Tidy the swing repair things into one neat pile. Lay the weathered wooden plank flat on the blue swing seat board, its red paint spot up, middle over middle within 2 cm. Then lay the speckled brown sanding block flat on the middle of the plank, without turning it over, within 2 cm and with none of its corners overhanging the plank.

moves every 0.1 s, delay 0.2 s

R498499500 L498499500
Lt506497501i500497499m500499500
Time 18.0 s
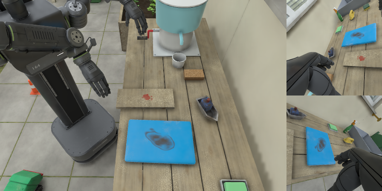C554 R454643367500600500570500428081t513490603i518589604m503590605r489590602l476588586e388564338 L487628440500600500430500571081t513510603i518411604m503410605r489410602l476412586e435592522

Lt531478501i501492497m500492499r500497499
Lt549452489i503479488m500478494r499490496l498496498
R499500500 Lt543430472i504474481m500472489r497477487l495492494
Lt510425460i504477481m500475486r496474483l492487488
Lt489446469m500482486r497483488l492488488
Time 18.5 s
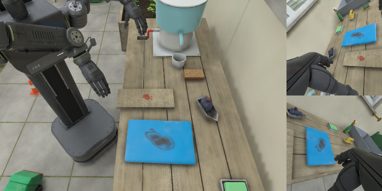C554 R454643367500600500570500428081t513490603i518589604m503590605r489590602l476588586e388564338 L487628440500600500430500571077t542492604i519403601m503401604r489406601l476412585e434592522

Lt483471483r498492493
Lt489489493m500494494r499495495
Lt492495498
Rt506503501i500503499m500501500
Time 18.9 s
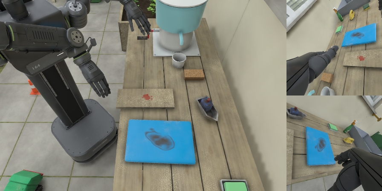C554 R454643367500600500570500428081t513490603i518589604m503590605r489590602l476588586e388564338 L487628440500600500430500571027t554418565i522383585m503374588r485382586l468400576e435592522

Rt531522501i501508497m500508499r500503499 Ll499497496
Rt549548489i503521488m500521494r499511496l498504498 Ll499498497
Rt543570472i504527481m500528489r497524487l495508494
Rt510575460i504523481m500525486r496526483l492513488 Lt501500500
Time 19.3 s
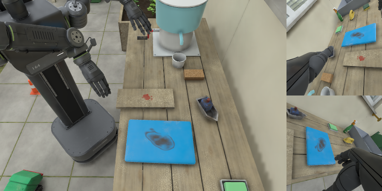C554 R454643367500600500570500428081t522494605i518592603m503592605r489590602l476588586e388564338 L487628440500600500430500571023t547413563i522382585m503371585r485378582l467399575e435592522

Rt489554469i502514486m500518486l492512488
Rt483529483i501505494m500510491r498510491
Rt489511493m501506494
Rt493505498i500501499 Lt499499500
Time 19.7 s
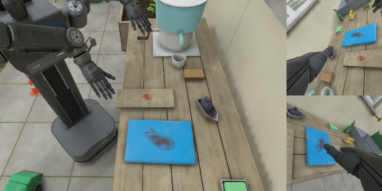C554 R454643367500600500570500428032t560575569i522618585m503623591r486617586l470598578e388564338 L487628440500600500430500571024t548413563i522382585m503371585r485378582l467399575e435592522

Ri500501499 L499499499
Rm500501500l499503496 L500500496500499501500
Ri500501499l499502497 L501501490499498502500
Ri500501499 L501503481499496504500
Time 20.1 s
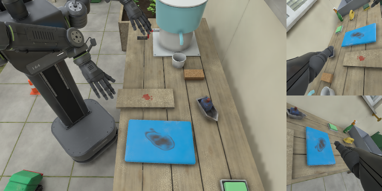C554 R454643367500600500570500428025t548587563i522619583m504628585r485622582l467601575e388564338 L487628440500600500430500571023t547413563i522382585m503371585r485378582l467399575e435592522

L502504472497495507500
Ri500501499 L501508462496493510500e544490481
Ri500501499m500500499 L500511453493491513500e552494476
L497516445490488517500e559501471
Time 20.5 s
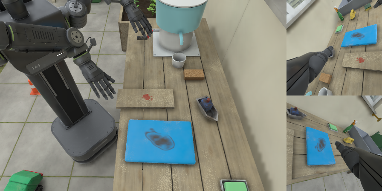C554 R454643367500600500570500428025t547587563i522620582m504629586r485622582l467601575e388564338 L488628435496600499428498569023t547413562i522382585m503371585r485378582l467399575e441590520

Rm499500500 L494520439487485521500e563512468
Rm499500500 L491523436484481526500e564526466
Rm500500501 L488526436481476531500e559538466
L488527439479471536500e552552467
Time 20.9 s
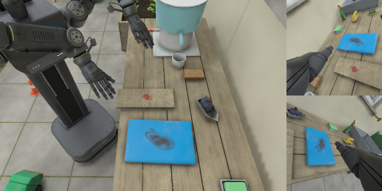C554 R454643367500600500570500428025t547587563i522621581m504629585r485622582l467601575e388564338 L487633419480597489421490561023t547413562i522382585m503371585r485378582l467399575e459589511

L490527445478466541500e541565472
Re501501500 L496527454478461545500e528573480
L503528466479456547500e512577489
L511530479481452548500e497578497
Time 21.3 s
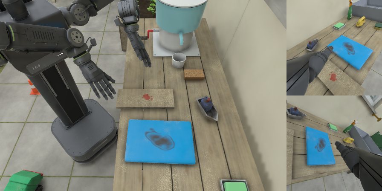C554 R454644367500600500570500428025t547587563i522621581m504629586r485622582l467601574e388564338 L483641398454580461414470541023t547413562i522382585m503371585r485378582l467399575e476603501

L519532493484450548500e484574504
L526535507487450546500e473568510
L529538518490451543500e466557515
L529538527492454538500e462546517
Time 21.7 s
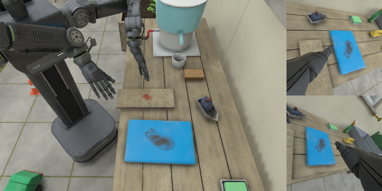C554 R454643367500600500570500428025t547587563i522621581m504629586r485622582l467601574e388564338 L485649388451541423427433511023t547413562i522382585m503371585r485378582l467399575e478627498

L526536531494459532500e463535517
L521531532496465526500e466525516
L516525528498472520500e473516512
L510517520499481513500e482509508
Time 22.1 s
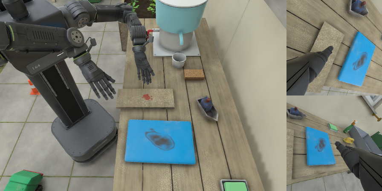C554 R454644367500600500570500428025t547587563i522621581m504629586r485622582l467601574e388564338 L496660394483516403463408491023t547413562i522382585m503371585r485378582l467399575e467644503

L505510512500489507500
hold
hold
hold
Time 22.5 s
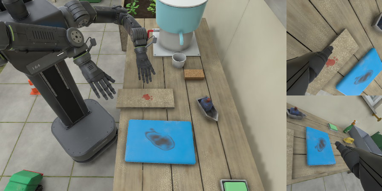C554 R454643367500600500570500428025t547587563i522621581m504629586r485622582l467601574e388564338 L501666401505513401483402486023t547413562i522382585m503371585r485378582l467399575e460648507

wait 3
L498498500
hold
L498498500
hold
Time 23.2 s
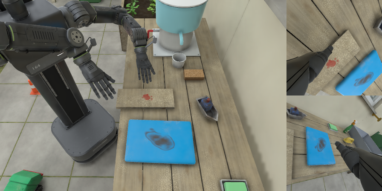C554 R454643367500600500570500428025t547587563i522621581m504629586r485622582l467601574e388564338 L502667402507514401484402486023t547413562i522382585m503371585r485378582l467399575e460649507

hold
R509501507507501499500 L498499500
R519504513513503497500
R527505518519504496500
R529506519521505496500
R529505518523505496500
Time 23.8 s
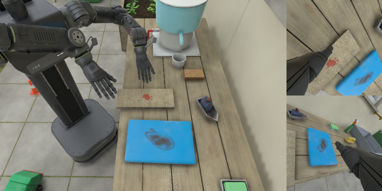C554 R457644369501600505569504428025t547587563i522621581m504629586r485622582l467601574e389565338 L501666402507514401484402486023t547413562i522382585m503371585r485378582l467399575e460649507

R528506517523505495500
R527506515524505495500
R527507514524505495500
R527508512524505495500
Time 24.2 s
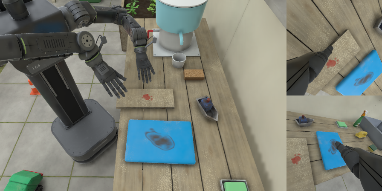C554 R467646375505596528566518427025t547587563i522621581m504629586r485622582l467601574e394573334 L501666402507514401484402485023t547413562i522382585m503371585r485378582l467399575e459649507

R526510511523506495500
R525511510523506495500
R524512509523505495500
R523513508523505495500e507534490
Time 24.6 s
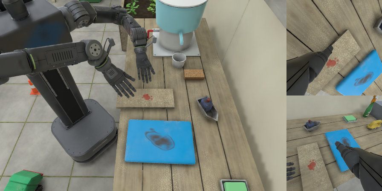C554 R475648380511587549563532430025t547587563i522621581m504629586r485622582l467601574e397583330 L501666402507514401484402485023t547413562i522382585m503371585r485378582l467399575e459649507

R522515506523505495500e506535491
R520517504524506496500
R518519503524506496500
R517521501523505496500
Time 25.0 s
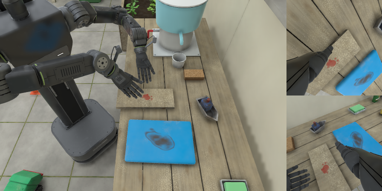C554 R484652384519569570561548437025t547587563i522621581m504629586r485622582l467601574e400593327 L501666402507514401484402485023t547413562i522382585m503371585r485378582l467399575e459649507

R515522499523505495500
R513524497523505495500
R510527495523506495500
R506531493522506496500
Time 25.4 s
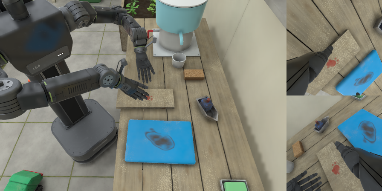C554 R490658385525548584560560448025t547587563i522621581m504629586r485622582l467601574e400607324 L501666402507514401484402485023t547413562i522382585m503371585r485378582l467399575e459649507

R504531492521505496500
R501524493515504497500
hold
hold
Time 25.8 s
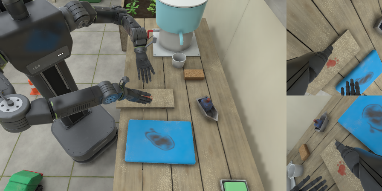C554 R494666384532525591561569460025t547587563i522621581m504629586r485622582l467601574e398623322 L501666402507514401484402485023t547413562i522382585m503371585r485378582l467399575e459649507

hold
hold
hold
hold
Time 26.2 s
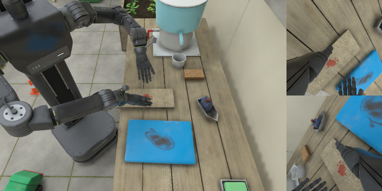C554 R494669383534518592561571464025t547587563i522621581m504629586r485622582l467601574e397630322 L501666402507514401484402486023t547413562i522382585m503371585r485378582l467399575e459649507

R499499500
R499505499 L498505500
R499517498 L498515500499500500500
R499525497 L497524500
R498528498 L498527500
R498525499 L498524500
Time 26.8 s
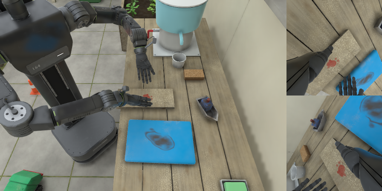C554 R494671382534518592561571464025t547587563i522621581m504629586r485622582l467601574e396631322 L501668402507513401484402486023t547413562i522382585m503371585r485378582l467399575e459649507

R498520500 L498519500
R499514504 L498513497
R499507510 L498507492
R499503516 L499503488
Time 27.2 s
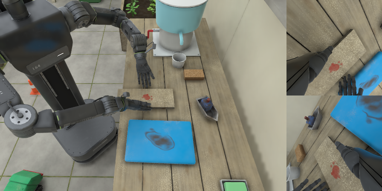C554 R494679382534518592561571464025t547587563i522621581m504629586r485622582l467601574e396637324 L501676402507512401484402487023t547413562i522382585m503371585r485378582l467399575e457652507

R499500517 L499500486e514497491
R498498514l500502498 L499497487m501501501
R498495511m500498502r500498502l500501499 L498493491i500498497m500501502
R499490509r500497503l499500499 L498489493m500501502
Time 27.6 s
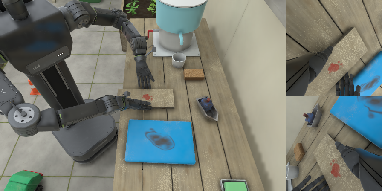C554 R494682385534518592561570463025t547587563i522621581m504629586r485622582l467602573e398637325 L501678399507513401484402486024t547413562i523381584m503370583r485378581l467399575e459653505

R499484507m500497503r500497503 L498484495i499498497r500503504
R498476506m500498502 L498475497r500504505
R497466505m500497503r500496504 L498466497m500505507
R499462497502501500500r500497504l500498501e500477493 L500462488498502500500m500506508
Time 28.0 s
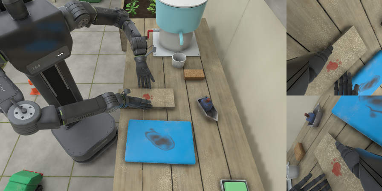C554 R495680386535519592560570462026t547587563i522621581m504631583r485624579l466605570e399634325 L501676397507515401485402484027t547413562i523380583m504366578r485374576l467399574e462651504

R504463484502503500500r500497503 L505463473498505500500i500499497m500507509r500507509
R508470470502505500500 L511471459498507500500i500499497m499508510r499509510
R510480460502507499500r501496505l501498501 L516480450499508500500i500499496r499509511
R511488455502509499500r501494507l501498501 L518488444499509500500m499510513r499510511
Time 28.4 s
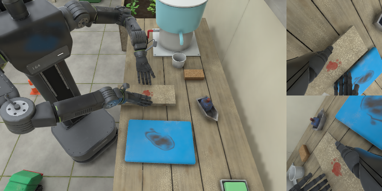C554 R495670384536520591559570461026t547587563i522621581m503631583r485624578l466605570e399626323 L501666395505516401484403484027t547413562i522380582m504365578r486374575l467399574e467647502

R512493452502510499500r501493508l500498500 L518493441499510500500i500499497m499512513r499511512
R512496452503511499500m500496505r501495506l500499500 L516495438499512500500i500500501m500511512r500509510l500498498
R513497451503511499500m500496505r501494507l500499499 L515496436499512500500m500510511r500509509
R513498451503511499500r501493508l500498501 L514496435499512500500m500511511r500509509l500498498
